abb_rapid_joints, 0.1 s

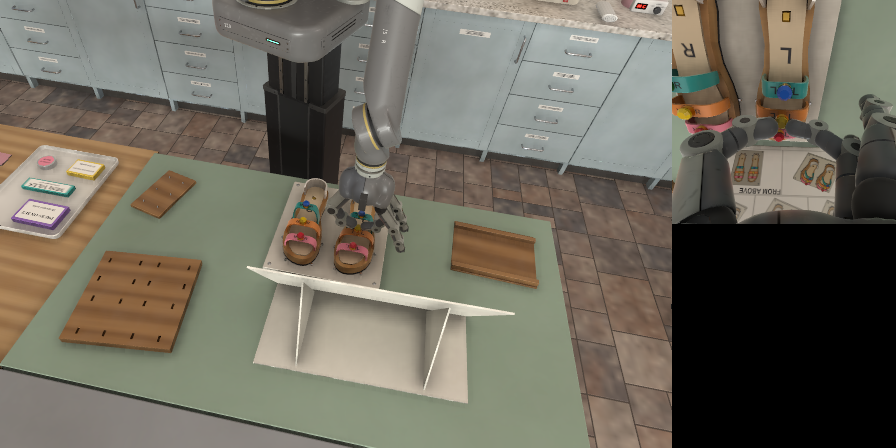R joints -81 54 -24 112 -124 -29 98, 301 410 96, 0 -2 -100, -33 94 -2, 8, tips 0 -19 159, 30 99 175, 0 12 160, -30 97 176. Torso joints 958. Base. Camera 919 664 847, -59 -30 -75, -51 86 6
MoveAbsJ [-80.6,54.5,-23.7,111.9,-124.0,-28.8,98.0], vmax, fine, tool0;
g_MoveTo 7.9;
Set_thumb [0.0,-19.1,158.6];
Set_index [30.3,99.5,174.9];
Set_middle [0.0,12.2,160.2];
Set_ring [-30.3,97.0,175.8];
Set_torso [958.1];
Set_base [0.0,0.0,0.0];

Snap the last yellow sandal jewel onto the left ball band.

MoveAbsJ [-80.3,55.1,-23.3,111.6,-123.7,-28.3,97.5], vmax, fine, tool0;
g_MoveTo 0.0;
Set_thumb [0.0,-13.1,155.4];
Set_index [30.3,99.3,175.0];
Set_middle [0.0,3.3,155.4];
Set_ring [-30.3,96.7,176.0];
Set_base [0.1,0.0,0.0];
